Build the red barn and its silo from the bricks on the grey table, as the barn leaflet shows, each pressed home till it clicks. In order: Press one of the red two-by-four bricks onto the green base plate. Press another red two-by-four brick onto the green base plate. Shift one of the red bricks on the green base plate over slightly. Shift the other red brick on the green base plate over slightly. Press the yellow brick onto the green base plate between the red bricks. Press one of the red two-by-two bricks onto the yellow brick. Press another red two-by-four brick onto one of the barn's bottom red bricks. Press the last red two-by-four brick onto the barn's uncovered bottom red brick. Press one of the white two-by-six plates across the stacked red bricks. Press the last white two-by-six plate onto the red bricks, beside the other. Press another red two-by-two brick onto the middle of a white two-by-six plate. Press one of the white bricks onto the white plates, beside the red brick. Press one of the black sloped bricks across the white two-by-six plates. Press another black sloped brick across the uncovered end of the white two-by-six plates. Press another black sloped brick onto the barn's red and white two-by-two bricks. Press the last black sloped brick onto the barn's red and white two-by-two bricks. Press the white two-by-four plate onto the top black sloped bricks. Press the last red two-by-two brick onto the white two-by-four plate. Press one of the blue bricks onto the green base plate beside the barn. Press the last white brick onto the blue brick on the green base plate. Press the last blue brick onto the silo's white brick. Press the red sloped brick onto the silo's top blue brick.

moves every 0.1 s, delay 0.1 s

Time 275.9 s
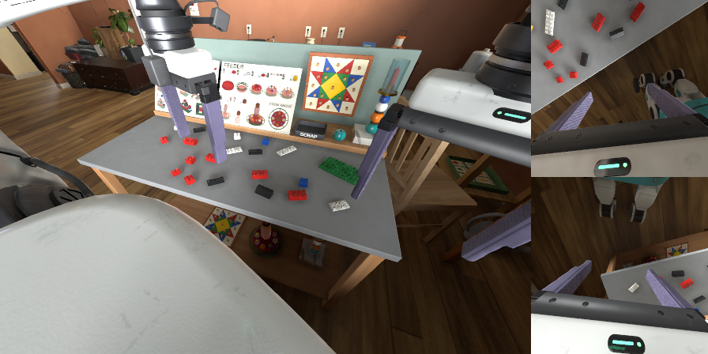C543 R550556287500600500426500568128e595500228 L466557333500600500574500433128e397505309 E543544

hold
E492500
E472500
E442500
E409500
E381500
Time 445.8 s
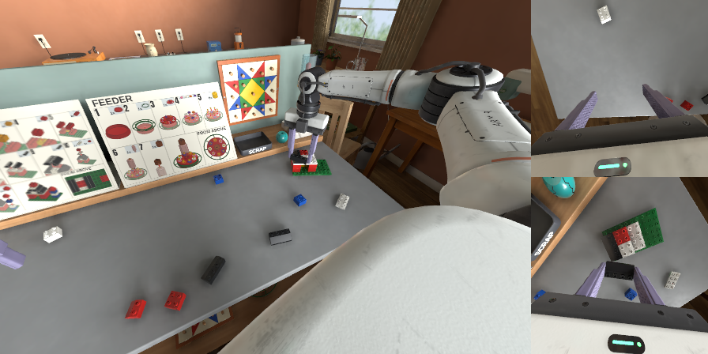C544 R532607386500600500588500452063e584530332 L371591277500600500586500551106e380530203 E463544

L500501499 B500500471
B500500480
R499500500 B500500489
R498500500500499499500 L499500499
hold
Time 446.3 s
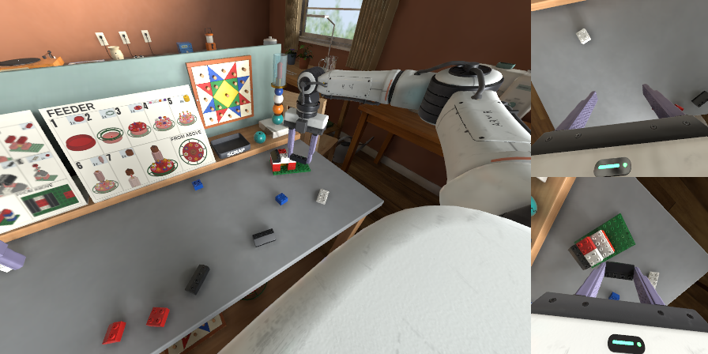C544 R532607386500600500588500452063e584530333 L371591277500600500586500551106e380531203 E463544

R500500500500500500500
R501500500
hold
hold
R498499506500510500500
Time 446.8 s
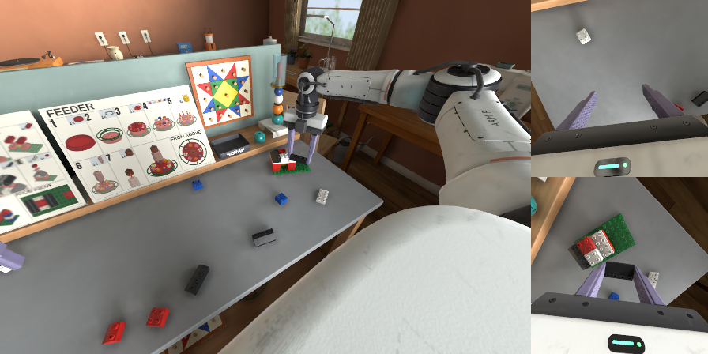C544 R532607386501600500588499452063e583530333 L371591277500600500586500551106e380531203 E463544

R496498512500521500500
R494497516500527500500
R493497518501530500500
R493498519501532500500
R493499519501532500500
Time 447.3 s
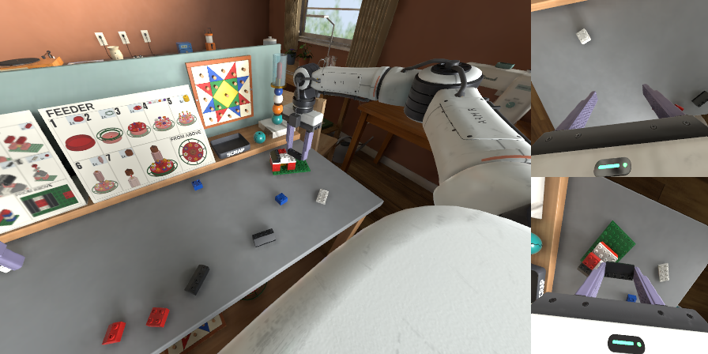C544 R530606393500600499564499423063e577530335 L371591277500600500586500551106e380531203 E463544

R493499517500528500500
R494500514500523500500
R497502511501518500500
R498504507501512500500
R499505504500506500500
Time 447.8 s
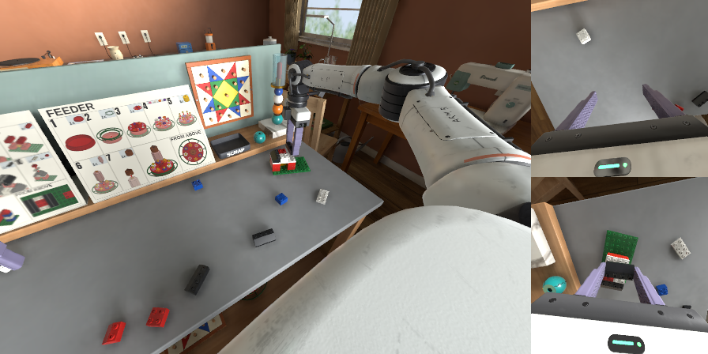C544 R526606401500600500520500402063e567531338 L371591277500600500586500551106e380531203 E463544

R500505501
R500503500
R500502500
hold
hold
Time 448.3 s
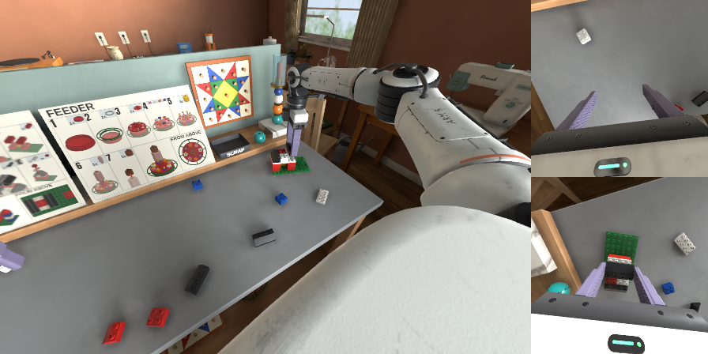C543 R526608402500600500515500401063e565532338 L371591277500600500586500551106e380531203 E463544

hold
hold
hold
R499500500
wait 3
R502501501
R503503501
